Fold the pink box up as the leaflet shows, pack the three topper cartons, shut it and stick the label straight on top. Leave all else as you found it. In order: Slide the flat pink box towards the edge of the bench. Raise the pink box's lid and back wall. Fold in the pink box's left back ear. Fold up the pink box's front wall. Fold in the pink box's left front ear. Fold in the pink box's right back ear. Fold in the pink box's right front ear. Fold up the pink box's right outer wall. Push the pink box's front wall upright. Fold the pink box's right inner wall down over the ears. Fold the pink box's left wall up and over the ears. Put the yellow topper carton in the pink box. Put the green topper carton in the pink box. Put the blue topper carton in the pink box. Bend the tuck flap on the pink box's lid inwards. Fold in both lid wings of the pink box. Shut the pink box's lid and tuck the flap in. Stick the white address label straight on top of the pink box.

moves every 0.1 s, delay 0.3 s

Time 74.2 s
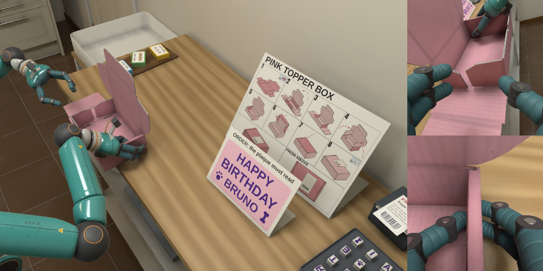C543 R445719461570561537555486418005t500485644i512507648m488507644e427704372 L381702511580529447440541431050t500534646i512467646m488467647e269720526

hold
L500500499
L499500499
hold
L500500500
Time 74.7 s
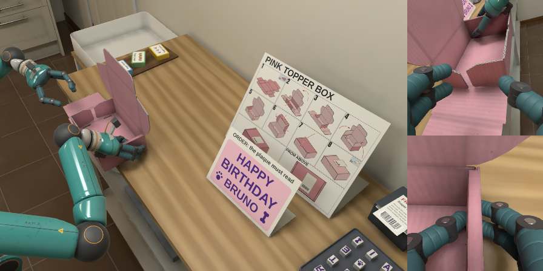C543 R445719461570561537555486418005t500485644i512507648m488507644e427704372 L381702510580528447440540431050t500534646i512467646m488467647e270720527

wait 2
R500504500499500500500t500505498i500493497 L495502499502498501500
R500502501498501502500t500501500i500499500e502496504 L491504498504496501500
R499500502498501502500t500498500i500501500m500502500 L488505497504496501500
R500497503498501502500t500497500i500503500m500503500 L488505498504496501500
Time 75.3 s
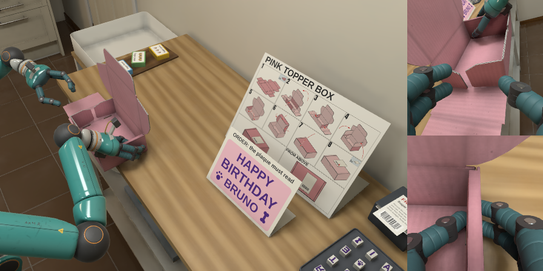C543 R445719461570561537555486418005t500485644i512507648m488507643e427703372 L380702510580529447440540431050t500534646i512467646m488467647e268720526

Rt500496499i500504499m500505500 L489505500504496500500
R500498501500500501500t500492500i500512499m500510501 L489506502504496500500
R499498500500500502500t500484501i500521499m500519503 L490507503504495501500
R499496500499500504500t500477501i500527500m500527503 L491506505504495501500
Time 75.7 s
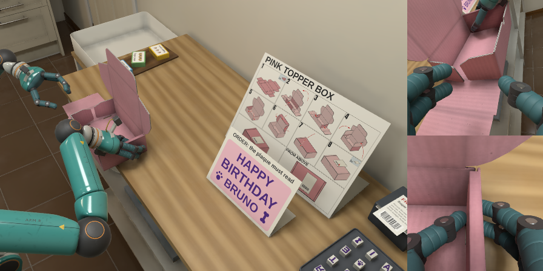C543 R445719462568565534555486418009t500482645i512509648m488508643e428702375 L376704510582533453443543430050t500534646i512467646m488467647e263719525

R498497500499500504500t500473501i500530500m500531502 L493506507503496501500
R497498500499501503500t500471500i500530499m500531500 L494507508503496501500
R497500500498501503500i500523499m500524500 L495507509504495500500
R497500499498500503500t500490499 L495507509504495500500
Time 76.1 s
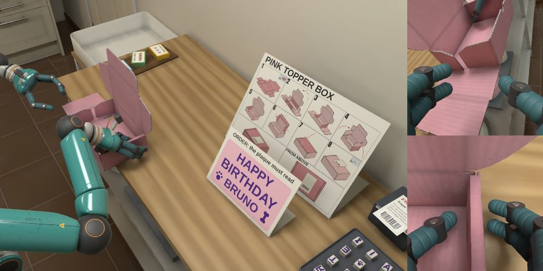C543 R445718462565568533555487418049t500464646i512531647m488529647e428701376 L371707512585536462448548429050t500534646i512467646m488467647e255719522

R498500499498500503500 L495507509504496501500
R498499499499501503500 L496507509504496501500
R497499500499501503500 L497507509504495501500
R497499500499500503500 L497508509504495501500
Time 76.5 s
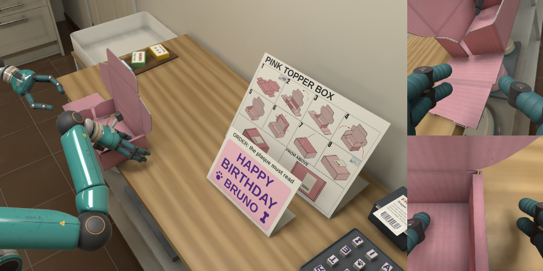C543 R443718462563571531555488417098t500441646i512556647m488556647e428701377 L369710515587538469452551428050t500534646i512467646m488467647e252719520

R497500499498500503500 L497508508504496500500
R497500499498500503500 L498509507504496500500
R497500501498500503500 L499511506504495501500
R498500502498499502500 L500512505503495501500
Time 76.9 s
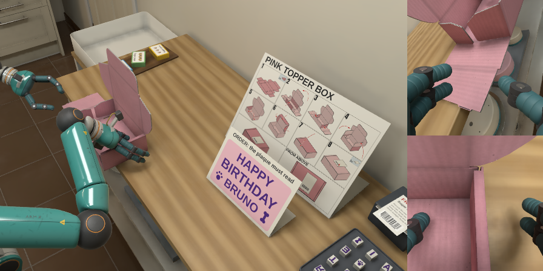C543 R442717462560575530555489417099t500441645i512558647m488558647e428700378 L368713520588541477456555429050t500534646i512467646m488467647e249718519

R498500502498499502500 L501512503503495501500
R497501502498499503500 L502512502504496501500
R497501502498499503500 L503512501504496501500
R497500502497499502500 L503512501504495500500
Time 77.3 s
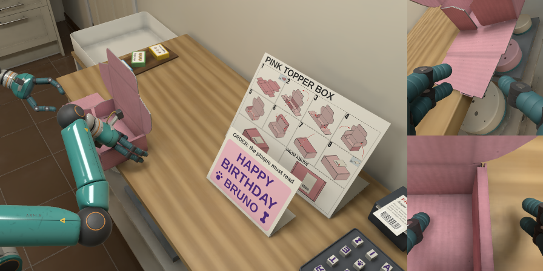C543 R441717462556578528556489418099t500441645i512558647m488558647e428700380 L368718523589543487461559429050t500534646i512467646m488467647e247720516

R498500502497499502500 L503510501503496500500
R497501502498498502500 L504507502502497500500
R497501502498498503500 L507504503
R497500503498499503500 L508501503
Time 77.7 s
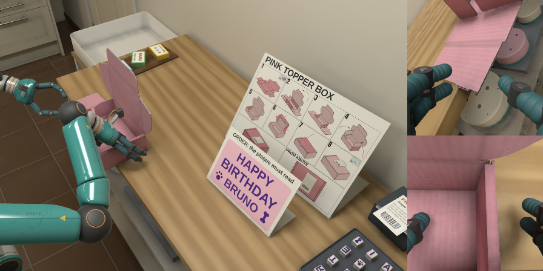C543 R440718463553581526557488419099t500441645i512558647m488558647e427699382 L369722523590544494465562430050t500534646i512467646m488467647e247723514

R498500503498499502500 L508500504
R498502502498499502500 L508499504
R498505501 L508499503
R499508500e500500498 L508499503
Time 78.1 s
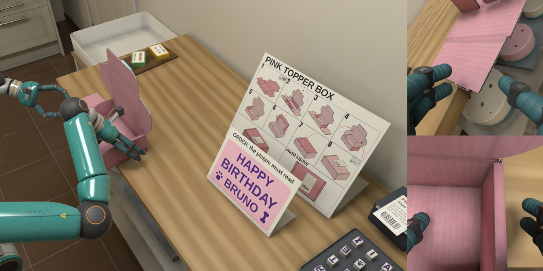C543 R439718464549584524560488421099t500441645i512558647m488558647e427699384 L371724524590544497467563430050t500534646i512467646m488467647e250725513

R500510500 L507500504
R501510500 L508500504
R500511500 L508500503
R500514499 L508500503
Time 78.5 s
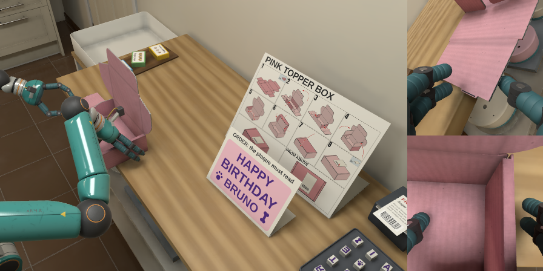C543 R438720464548585523561488421099t500441645i512558647m488558647e427699384 L375724526590544497467563430050t500534646i512467646m488467647e254725516

Rt500499501
R501513499t500498501
hold
R501513500495500499500 L501500501
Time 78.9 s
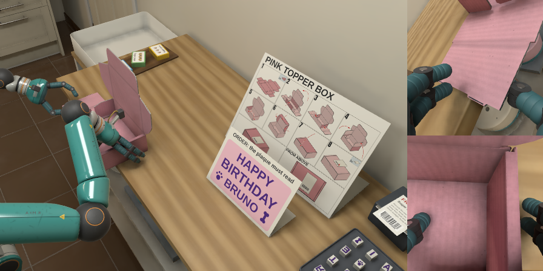C543 R438721465547584526561490421098t500442645i512558647m488558647e427700383 L378724527590544497467563430050t500534646i512467646m488467647e257725517

hold
Rt500498501
hold
L501500502
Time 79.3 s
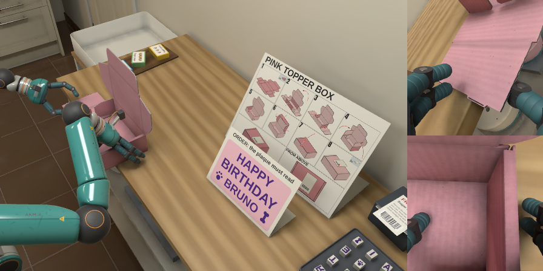C543 R438721465546584527561492421099t500442645i512558647m488558647e427700382 L378724527590544497467563430050t500534646i512467646m488467647e257725517

L502501503
hold
Rt500497501
L501500501
Rt500496500
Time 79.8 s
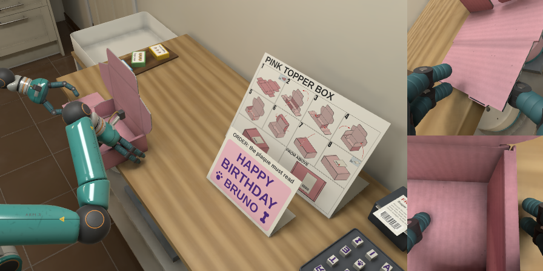C543 R438721465546584528561492421099t500442646i512558647m488558647e427700382 L378724527590544497467563430050t500534646i512467646m488467647e257725517

R501513500 L499496502497498501500
R501512500 L496488504490494502500
L496483505483490502500
L500485506477487503500
L503490505474485504500
L504493503474485504500
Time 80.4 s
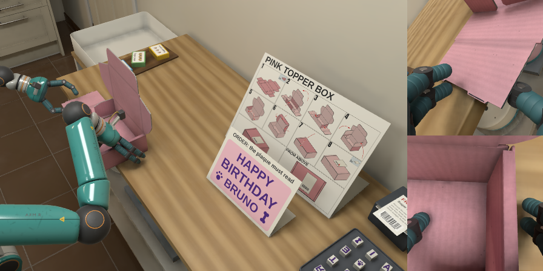C543 R438721464546585527561492421100t500441646i512558647m488558647e427700382 L377720528589545498470556422050t500534646i512467646m488467647e258725518

L508497496480489503500
L514503487490495501500
L519507480497499499500t500499500
L519508478502502497500
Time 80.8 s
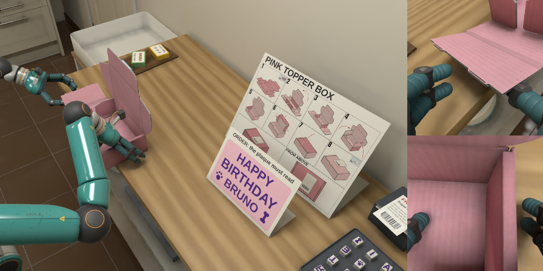C543 R438721465546584527561492421100t500441646i512558647m488558647e427700382 L378716529587550499486522403051t500535646i512467646m488467647e265727519

L518502482499500499500
L518491491490495503500
L518485497482490507500
L518488499477488508500t500501500
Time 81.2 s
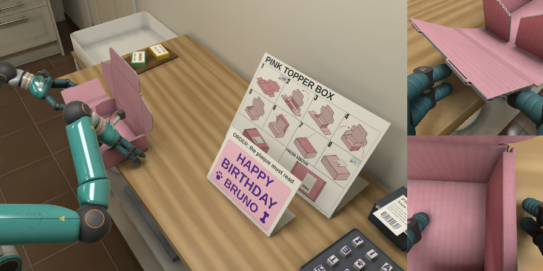C543 R438721465546584527561492421100t500441646i512558647m488558647e427700382 L384719521588548498487519403049t500533645i512467646m488467647e272731517

Rt500498500 L521491498475487509500
L524493497477488509500
L524491496477488507500
L520490494475486505500
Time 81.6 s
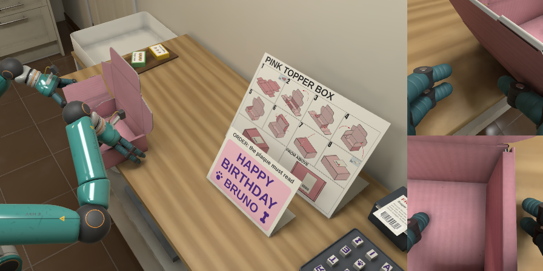C543 R438721465546584527561492421100t500440646i512558647m488558647e427700382 L391714519584554496499496400049t500533646i512467646m488467647e285730520

L516489493474484503500
L515488494474483503500t500502500
L515490493477485503500
Rt500498500 L518493491483488504500t500505501
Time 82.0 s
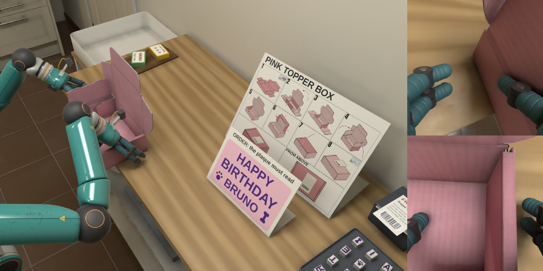C543 R438721465546584527561492421100t500440645i512558647m488558647e427700382 L400710516579561490518462409049t500533645i512467646m488467647e302728520

Rt500498500 L521499489493492505500t500507501
L523505486502497507500t500508501
L521510486509500508500t500508501
L517512489514500508500t500506501
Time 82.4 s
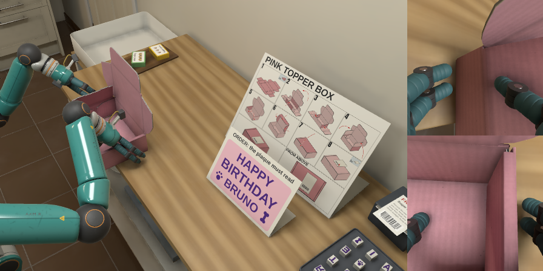C543 R438721465547584527561492421100t500441645i512558647m488558647e427700382 L407705513577562488540437434045t500530644i512467646m488467647e316727515

L512513493516498508500
L507512496517498506500t500501501
Rt500499501 L504510498514498504500t500496500i500503500m500504500
Lt500488498i500508499m500510498
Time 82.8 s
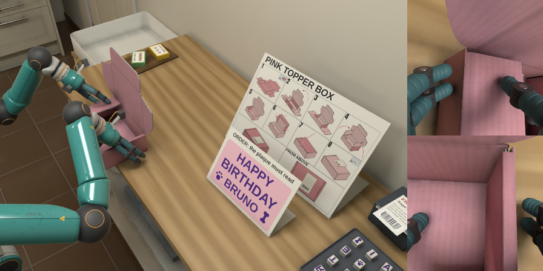C543 R438721465547584527561492421100t500440645i512558647m488558647e427700382 L414709507570571499548451427053t500538645i512467646m488467647e324722515

Lt500485497i500511498m500512498
L501502501500500500500t500489498i500507499m500511498
Lt500491499i500507499m500512498
Lt500496500m500510499
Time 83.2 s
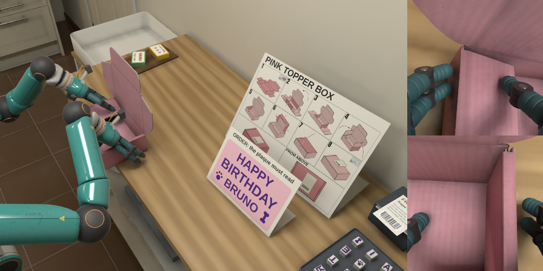C543 R438721465547584527561492421100t500441645i512558647m488558647e427700382 L415711506567573512551466421050t500535646i512470646m488467647e325721515

L502501499t500498500i500503500m500508499
Lt500501500i500501500m500507499
Lt500502500m500505499
Lt500502500i500499500
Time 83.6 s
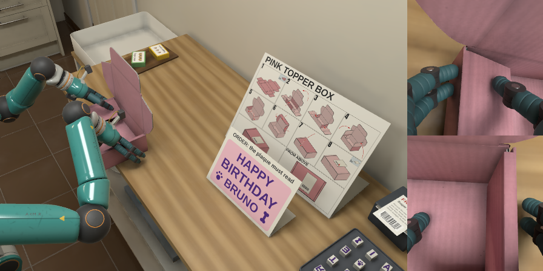C543 R438721465546584527561492421099t500441646i512558647m488558647e427700382 L415712507567573512552466421037t500527645i512475646m488470646e325721516

Lt500502501m500504500
Lt500502501i500499500
Rt500498500 Lt500502501
hold
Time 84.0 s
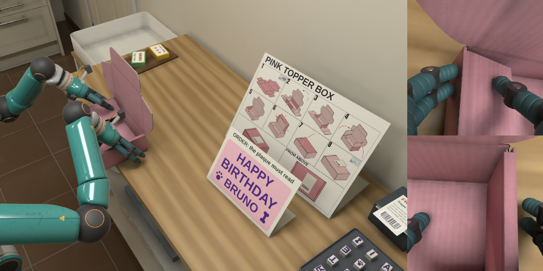C543 R438721465546584527561492421099t500441646i512558647m488558647e427700382 L415712507567573513552466421039t500529644i512474646m488470647e325721516

L503504500504501502500t500497500i500504500m500511498
R500511499 L506510502512501506500t500487497i500511498m500518496
L507514503518500508500t500486496i500512497m500518495e507489506
L506515502520500508500t500485496i500513497m500517496
